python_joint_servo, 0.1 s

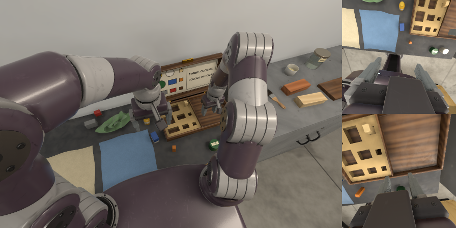R joints 21 32 25 99 1 23 -26, 415 -323 130, 1 0 -100, 8 -100 0, 49. L joints -44 7 -1 120 0 55 44, 286 -26 356, 0 0 -100, 0 -100 0, 94. Torso joints 832. Base. Head -14 57. Camera 10 -19 834, 52 -13 -84, -25 -97 0
right.servo_j([0.363, 0.555, 0.437, 1.736, 0.011, 0.402, -0.450])
right.gripper.move(0.049)
left.servo_j([-0.761, 0.124, -0.025, 2.087, 0.001, 0.958, 0.761])
left.gripper.move(0.094)
torso.move(0.832)
base.move(0.000, 0.000, 0.000)
head.move(-0.250, 1.000)

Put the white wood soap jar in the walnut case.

right.servo_j([0.466, 0.487, 0.480, 1.832, -0.010, 0.340, -0.532])
right.gripper.move(0.054)
left.servo_j([-0.762, 0.123, -0.025, 2.087, -0.001, 0.957, 0.762])
